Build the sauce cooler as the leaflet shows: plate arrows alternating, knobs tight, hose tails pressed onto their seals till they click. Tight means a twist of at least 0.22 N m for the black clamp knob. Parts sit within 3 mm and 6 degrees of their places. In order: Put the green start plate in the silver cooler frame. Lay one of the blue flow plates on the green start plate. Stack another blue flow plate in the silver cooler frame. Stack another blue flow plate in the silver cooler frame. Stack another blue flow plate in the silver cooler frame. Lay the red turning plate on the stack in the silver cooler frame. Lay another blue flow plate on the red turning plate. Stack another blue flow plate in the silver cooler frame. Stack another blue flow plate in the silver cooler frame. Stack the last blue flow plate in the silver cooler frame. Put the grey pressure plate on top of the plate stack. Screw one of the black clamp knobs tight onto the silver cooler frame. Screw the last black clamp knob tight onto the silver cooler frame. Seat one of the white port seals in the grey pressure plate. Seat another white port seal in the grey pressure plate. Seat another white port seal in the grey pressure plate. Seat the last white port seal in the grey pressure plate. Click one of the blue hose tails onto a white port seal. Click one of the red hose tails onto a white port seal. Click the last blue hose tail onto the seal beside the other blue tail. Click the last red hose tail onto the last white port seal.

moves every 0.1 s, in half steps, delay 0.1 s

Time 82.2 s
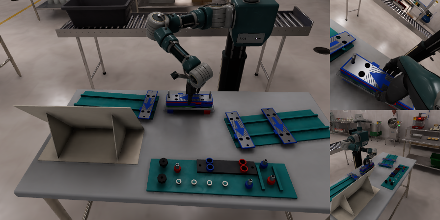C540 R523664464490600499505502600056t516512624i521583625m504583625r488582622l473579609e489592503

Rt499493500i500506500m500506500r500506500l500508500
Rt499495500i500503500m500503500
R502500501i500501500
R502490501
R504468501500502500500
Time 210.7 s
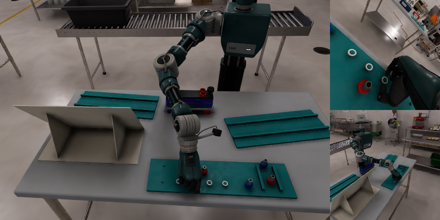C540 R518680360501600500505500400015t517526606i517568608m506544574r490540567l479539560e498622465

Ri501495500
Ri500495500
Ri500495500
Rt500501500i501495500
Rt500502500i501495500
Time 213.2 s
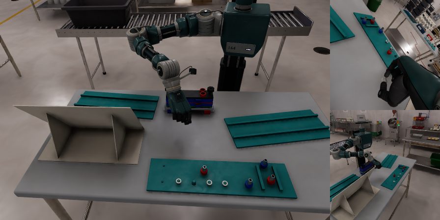C540 R512658421499600499542499409006t518532607i518560608m506545562r490543556l478542551e464610516

R492464613503478500500
R492466613501478498500
R491474612500478500500
R492484608500480500500
R494498595503482500500
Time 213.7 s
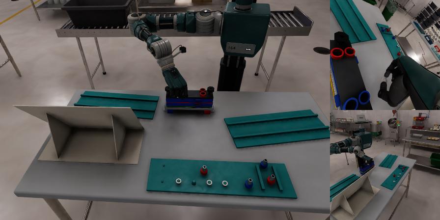C540 R509650450499600499558499419006t518532607i518560608m506545562r490543556l478542551e464602545

R496512576503486500500
R497520549501490498500
R499518527500494500500
R501512511
hold
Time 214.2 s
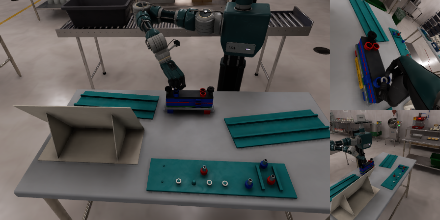C540 R508652467499600499567500425006t518531607i518560608m506545562r490543556l478542551e469596562

hold
hold
R504506501
R505512504500498500500
R505512504
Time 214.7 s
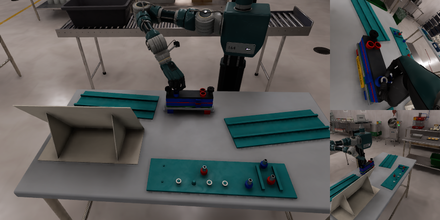C540 R508654468499600499567500426006t518531607i518560608m506545562r490543556l478542551e469596562

R503506502t500503498i501495498
Rt500501499i500498499
Rt500499500i500501500
R504500501t500498500
Rt500497500i500503500
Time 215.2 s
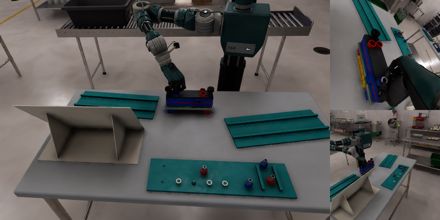C540 R508655468499600499567500426007t518531607i518561608m506545562r490543556l478542551e469596562

Rt499494500i499507499m500499504r500498504l501498502
Ri499507499m500499506l500499503
Rt499497500m500500507r500498507l501498505
Rm500500506l500499504
Rm500500505r500500504l500500502
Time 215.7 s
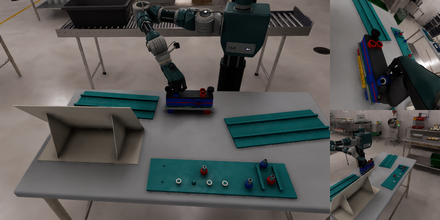C540 R508655468499600499567500426016t517525607i517568608m506544569r490541562l478540555e469596562

Rm500500504r500500502l500500502
Rr500500502
Rm500500501r500500502
Rl501500501
Rl501500501
R502496501
R502482501l500500501
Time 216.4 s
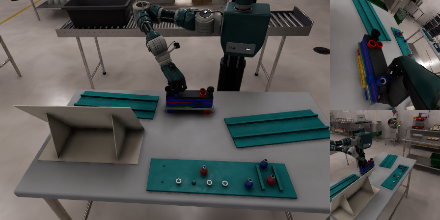C540 R508655468499600499567500426016t517525607i517569608m506544574r490541566l479540559e469596562

R503464500
R503452500e501506508
R503448500
R503466500
hold
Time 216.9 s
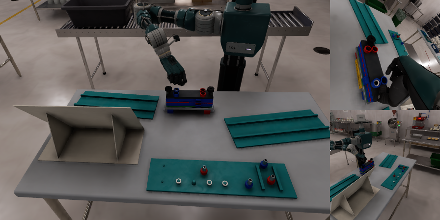C540 R508645468499600499567500426016t517525607i517569608m506544574r490541566l478540559e469596563

R503498500
hold
hold
Rt513507502i499509505m500500505r500499501
Rt536524500i500531510m498510532r500500517l500499506
Rt546543489i502554502m497553551r497526548l496507530
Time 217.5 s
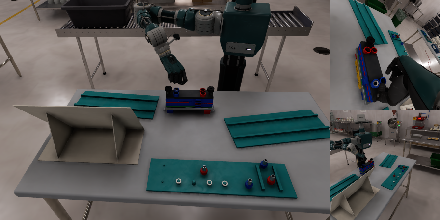C540 R508645468499600499567500426016t525528608i516575611m506543578r490540567l478539560e469596562

Rt535555475i506560484m498597528r493578546l487542544
Rt505556467i509541480m500596493r493597514l479576522
Rt491539474i508515490r496575483l484569498
Rt494518484i505504496m501511492r500524488l496540482
Rt496503499i498491509m500495504r500503497l501511491
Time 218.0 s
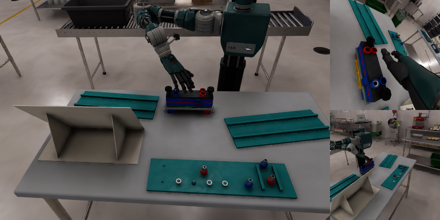C540 R508645468499600499567500426030t562601575i526640600m504650605r482639604l459613594e469596562

Rt496486511i491463524m499454520r501476514l502497502
Rt487471516i491430528m500412501r504433510l506464515
Rt476459509i496422514m502409464r507410476l514429498
Rt469457496i499447501m503446454r506432452l516431468
Ri500478497m502484470r503473454l504460458
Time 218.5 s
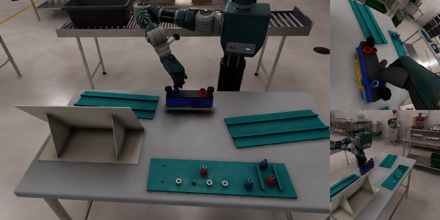C540 R508645468499600499567500426000t541569588i517562628m505549596r488551601l473561598e469596562

Rt488485495i500494498r501496479
Rt492495497m500499494r500500492l503500491
Rt497498498i500498499m500500495l502501497
R502504501496496492500t497498499i500498500r500500499
R499510502492492484500i500499500
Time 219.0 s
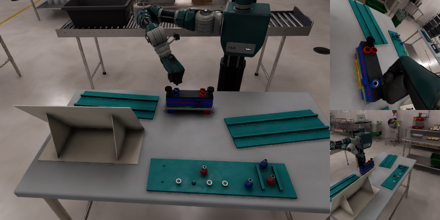C540 R508645468499600499568499426000t522546580i517549624m506543575r490540566l478539560e469596562

R494516501489490479500t499499500
R493518502487490477500
R496516502488492480500
R497512500490492484500
R500506500495496491500
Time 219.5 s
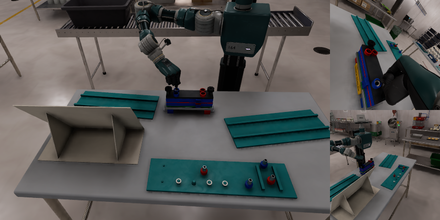C540 R507649468517598489571480433000t521544580i517548625m506543575r490540566l478539560e471596566

R502502501498498496500
hold
hold
R501506498
R500510497501498498500
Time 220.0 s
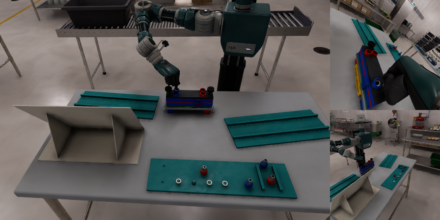C540 R507649467521597488572477435000t521544580i517548625m506543575r490540566l478539560e471596566

R501512498
R503510500
R504506501
R503504502
R505506504
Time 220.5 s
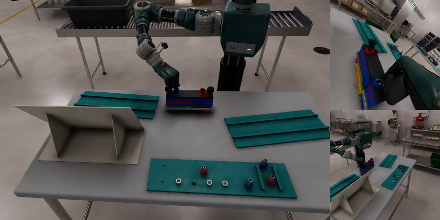C540 R507652467522597489572476435000t521544580i517548624m506543575r490540566l478539560e470596565

R505508504
R505512504
R506514505
R507518508
R507520508i500501500
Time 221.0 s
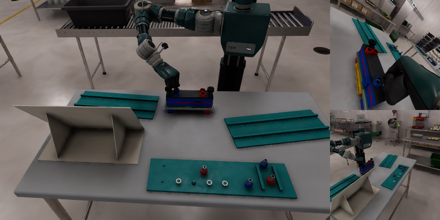C540 R507652467521597488572476435000t521544580i517547624m506543575r490540566l478539560e470596565

R508522509
hold
R508514509i500501500
R508506509
R506496505
R503478500i500501500
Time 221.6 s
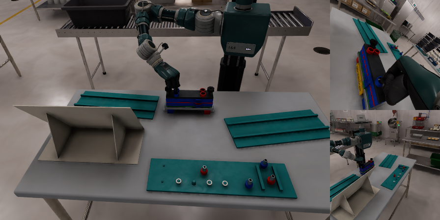C540 R507653468521597488572476435000t521544580i518546624m506543575r490540566l478539560e471596566

R503470500
R504472501i500501500
R504482501i500501500
R503492500
Ri500501500
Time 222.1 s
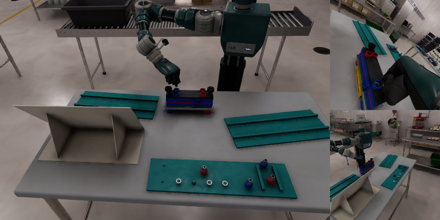C540 R507648468521597489572477435000t521544580i518545624m506543575r490540566l478539560e471596567

hold
Ri499505502
Rt500501508i498513504
Rt498493528i497531505
Rt496468542i498542502
Rt495450533i499543498
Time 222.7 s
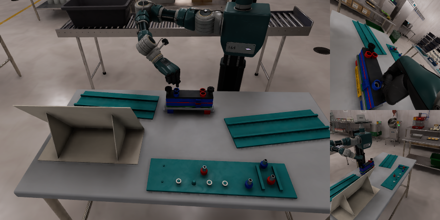C540 R507647468522597489572476435000t521544591i516559627m506543575r490540566l478539560e471596567

Rt496453514i500534495l501500500
Rt498474500
Rt499489498
Rt500496499
hold
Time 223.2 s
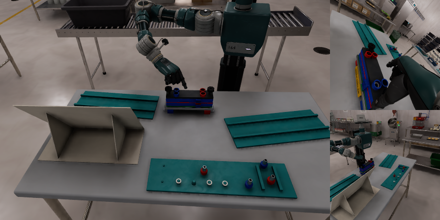C540 R507647468522597489572476435071t515489623i515605624m506543575r490540566l479539560e471596567

R501498498500502500500t500507501i500497501
R503490487502506501500t500511501i500492501
R502484471500512503500t500511501i500489502
R503488451502520504500t500510499i500488500
R502500433502528504500t500510493i500488492
R501506417503536505500t500512485i500489488
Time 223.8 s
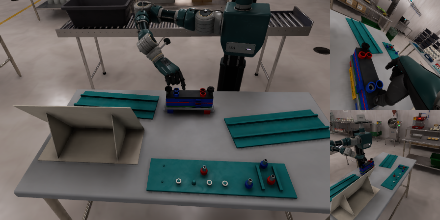C540 R507645463519597488567478429053t515501624i515593626m506543575r490540566l479539560e469596563

R501512404501538506500t495515490i501489484
R501514389499538507500t487510502i501490489
R502520397503538505500t496493511i501490495
R500522406503540505500t499497508i499501501
R501522412503540505500t501517494i500496498m500500498r500500498l500500498
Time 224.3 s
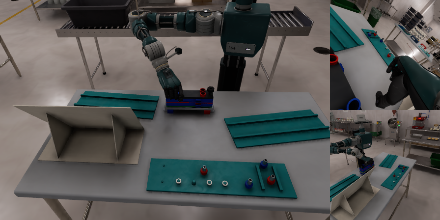C540 R507648439512599488541484410035t516508621i516574608m506543575r490540566l479539560e464602544

R502522410503540505500t500506488i501495499m500500499r500501500l501500500e496518408
R502524407503540505500t500506484r500500501l500500501
R500524406503540505500t500503490m500500501r500500501l500500501
R499524408505540504500t501507495
R499522408505540504500i500498499
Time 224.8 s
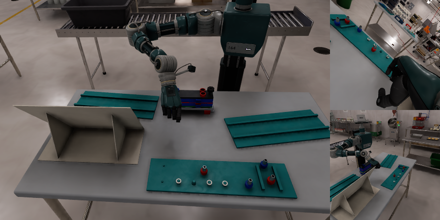C540 R506654415505599489509489401022t516518608i517568608m506543574r490540566l479539560e464608519

R500524409505540504500t500508497i501490496m500500498r500500498l500500498
R500526409505540504500t500501499i500501500m500500501r500500499l501500500
R499524408506540502500t500501500i500500501m500500501e546516399
R499524408506540502500i499506502r500500501l500500501e553510400
R499522408504540501500
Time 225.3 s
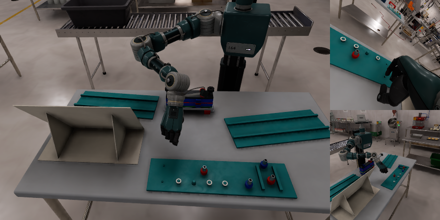C540 R505661391501600494474494404014t517525606i518566607m506543574r490540565l479539559e472614492

R500524409504540501500
R499524410504538501500
R499524418504534501500
R499522430504530501500
R499528456503522502500
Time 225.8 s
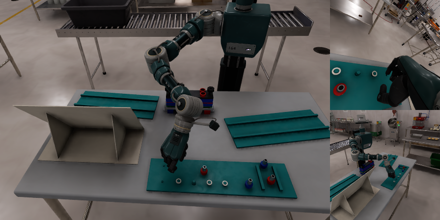C540 R505667368501600498444499417016t517525606i517569608m506543575r490540566l478539560e491616469

R500532477502512501500
R499524494
hold
hold
hold
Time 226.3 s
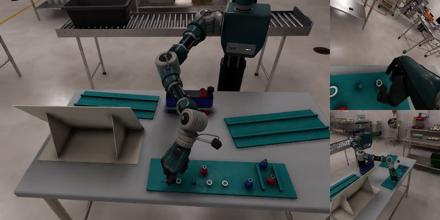C540 R504673361501600500436501423016t517525606i517569608m506543575r490540566l478539560e500618462

R505520504e504504501
R505538507
R503538505
R503524502
R503510502
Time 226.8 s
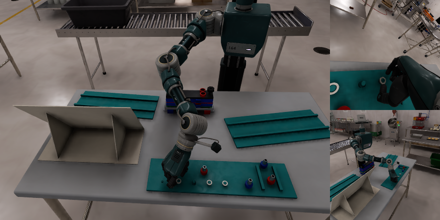C540 R505679362501600500436501423016t517525606i517569608m506543575r490540566l478539560e500620462

R503504502
hold
Rt500502500i500497500
R503498502t501505500i501495500
hold
